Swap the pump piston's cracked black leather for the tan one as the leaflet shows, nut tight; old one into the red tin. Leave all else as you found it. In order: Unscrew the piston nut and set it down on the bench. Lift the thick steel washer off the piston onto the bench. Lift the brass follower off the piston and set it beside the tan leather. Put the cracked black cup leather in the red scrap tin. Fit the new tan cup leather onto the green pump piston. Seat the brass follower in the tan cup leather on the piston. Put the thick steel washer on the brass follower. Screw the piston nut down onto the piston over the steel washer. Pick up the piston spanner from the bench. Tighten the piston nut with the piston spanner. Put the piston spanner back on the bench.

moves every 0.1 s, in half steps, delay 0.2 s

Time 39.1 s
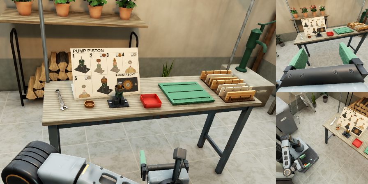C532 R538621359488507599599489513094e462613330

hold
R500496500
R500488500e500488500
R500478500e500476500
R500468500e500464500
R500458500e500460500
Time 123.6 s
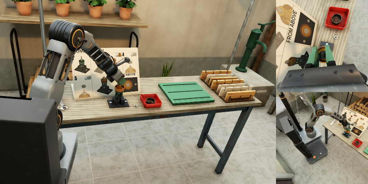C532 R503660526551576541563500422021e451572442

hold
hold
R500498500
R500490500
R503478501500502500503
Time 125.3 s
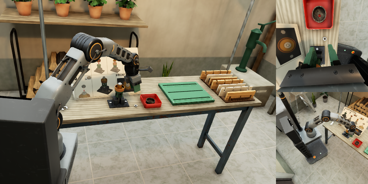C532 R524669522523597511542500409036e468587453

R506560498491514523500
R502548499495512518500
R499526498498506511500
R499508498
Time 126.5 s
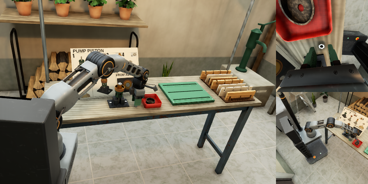C532 R527693521500600500529500404032e479608461

hold
hold
R500500500500502500481
hold
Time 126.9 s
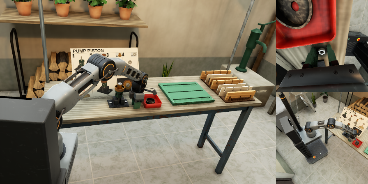C532 R527696521500600500529500404030e480609461

hold
hold
hold
R500500500500500500493
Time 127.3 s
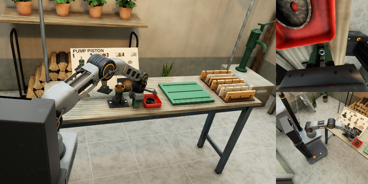C532 R527697521500600500528500404016e480609461

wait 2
R500488500
R497472499500498500500
R496442501500492500500
R494416502500486500500
R487400502500482500500
R477396501500480500500
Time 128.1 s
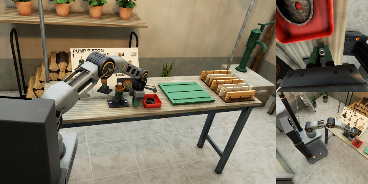C532 R526690521500600500530500405016e479605460

R465398501500478500500
R454404504498478501500
R438418505498480501500
R425434506500482500500
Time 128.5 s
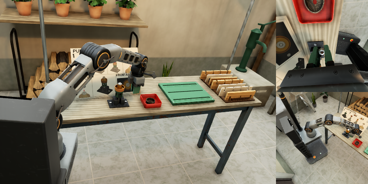C532 R520666522500600501546500411016e471591455

R424460504500484500500
R431486504498484501500
R453512505498488501500
R472524501500492500500
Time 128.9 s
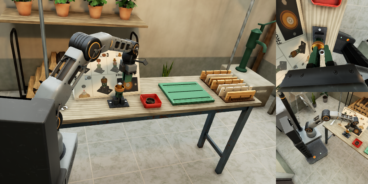C532 R505654523500600500557500418016e463583452

R488520500
hold
hold
hold
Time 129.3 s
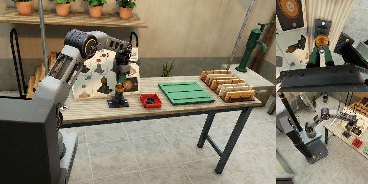C532 R500658524500600500561500421016e461583452

R500504500
R500508500
R500510500
R500508500500502500500
